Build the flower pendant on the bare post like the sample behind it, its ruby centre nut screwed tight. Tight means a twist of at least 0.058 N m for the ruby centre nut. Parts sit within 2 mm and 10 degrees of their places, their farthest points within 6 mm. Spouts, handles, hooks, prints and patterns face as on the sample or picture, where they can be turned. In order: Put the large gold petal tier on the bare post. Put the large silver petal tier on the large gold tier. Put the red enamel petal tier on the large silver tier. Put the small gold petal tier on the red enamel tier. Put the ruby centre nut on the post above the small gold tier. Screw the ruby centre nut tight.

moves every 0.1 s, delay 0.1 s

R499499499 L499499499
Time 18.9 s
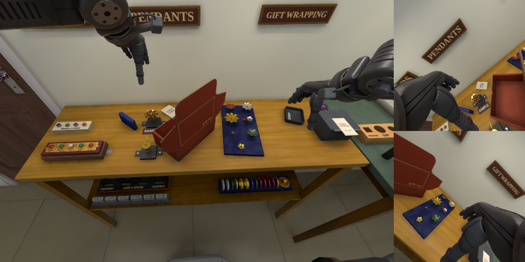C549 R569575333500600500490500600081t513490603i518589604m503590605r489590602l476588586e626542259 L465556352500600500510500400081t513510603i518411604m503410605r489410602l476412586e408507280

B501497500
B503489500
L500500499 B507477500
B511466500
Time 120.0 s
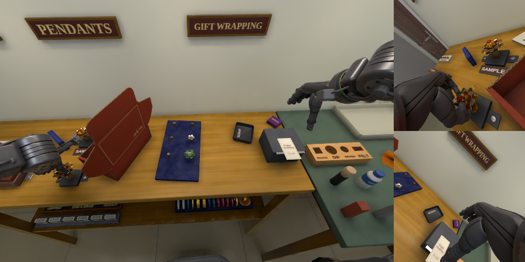C549 R569576333500600500490500600081t513490603i518589604m503590605r489590602l476588586e627542259 L390623316500600500591500459010t514476590i515445592m505463562r492466555l482467549e373549247

L500500499500505500500t500502500i500505500
L499500499500509500500i501505500
L500500499500513500500t500499499i500502499
L501500499500523500500t501494497i501505496m500500498r500500498l500500499
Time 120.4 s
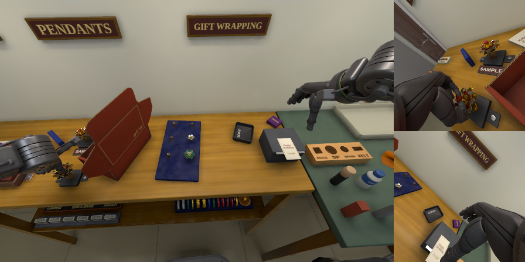C549 R569576333500600500490500600081t513490603i518589604m503590605r489590602l476588586e627542259 L390623316500600500589500454006t514476591i515450593m505463562r492466555l482467549e372549246

L501500498500534500500t501492497i501506496m500500497l500500498e495510466
L500499498500548500500t501497499i501504498r500500497l501500498
L500499498500558500500t500497499i501505498m500500497l501500498
L500499499501562500500t500496498i501506497m500500497r500500498l501499498
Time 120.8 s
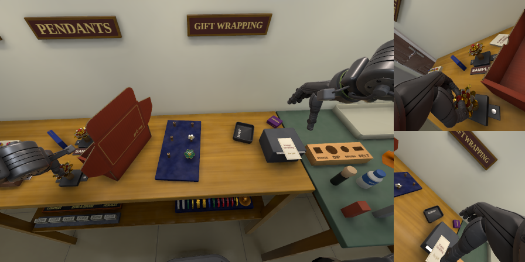C549 R569575333500600500490500600081t513490603i518589604m503590605r489590602l476588586e627542259 L390622316500600499569499428004t515474590i515451591m505463560r492466553l482467548e371551237

L499499499501560499500t500495498i501507496r500500498l500500498
L499499500501554499500t500494497i501509495m500500497r500500498l500500498
L499499500502549499500t500494497i502510495r499500498l500500498
L499498500502545500500t500493497m500500498r499500498
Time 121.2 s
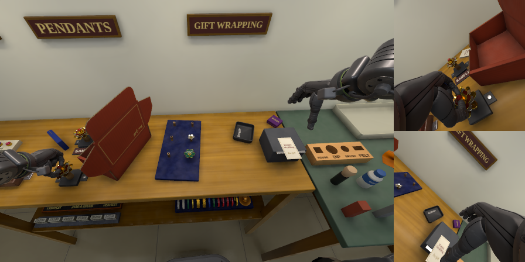C549 R569575333500600500490500600081t513490603i518589604m503590605r489590602l476588586e627542259 L390622316500600498510498401004t515473590i515450591m505463557r492466551l482466546e371554225

L499498500502543500500m500500498r500500498l500499498
L499498500501544500500r500499498
L499499500501546499500m500499498
L499499500501552499500
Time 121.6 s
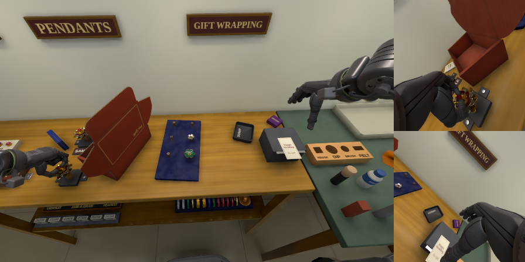C549 R569575333500600500490500600081t513490603i518589604m503590605r489590602l476588586e626542259 L390622316499600499468499405004t515473590i515450592m506463554r492466549l482466544e371553226

L499499500501559499500
L499499500501566499500
L500498500500569498500r500499499e508494559
L501498500500564498500
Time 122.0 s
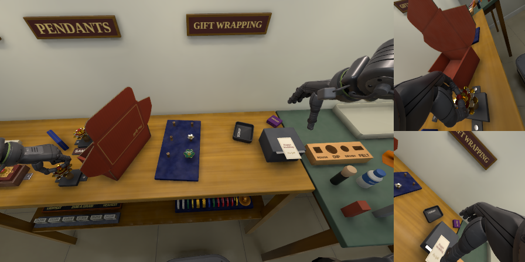C549 R569575333500600500490500600081t513490603i518589604m503590605r489590602l476588586e626542259 L390622317498600500416499446004t515472589i515449592m505462553r492465548l482465543e371552238

L501498500500554498500
L501498500500536499500
hold
hold
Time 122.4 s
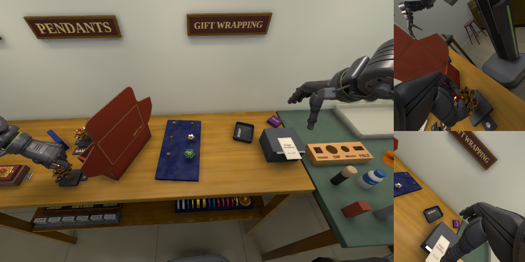C549 R569575333500600500490500600081t513490603i518589604m503590605r489590602l476588586e626542259 L390622316500600500400500506004t515472589i515450592m505462553r492464547l482465543e374551253

hold
hold
hold
L500499500500499500500t500497499i501506497
L500499500500498500500t500499500i500501500
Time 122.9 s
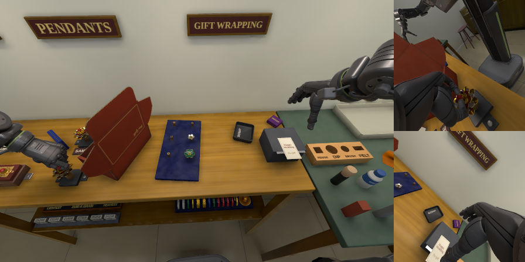C549 R569575333500600500490500600081t513490603i518589604m503590605r489590602l476588586e627542259 L390622317500600500401500512004t515472590i515450592m505462553r492464547l482465543e375551255

L500499500500494500500t500501500i500499500
L499498500499489500500t500502500i500498500
L499497500500478500500t500503500i500498500
L498495499500466500500t500503500i500497500
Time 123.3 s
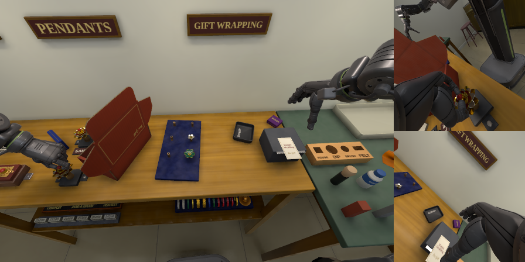C549 R569575333500600500490500600081t513490603i518589604m503590605r489590602l476588586e627542259 L390622317500600500400500505007t515474590i515447592m505462553r492464547l482465543e375551253

L498495498500451500500t500502500
L498496497500438500500
L500498498500433499500i500498499m500501503r500501502l500501502
L501498498501434499500i499499499m500501505r500501504l500502502
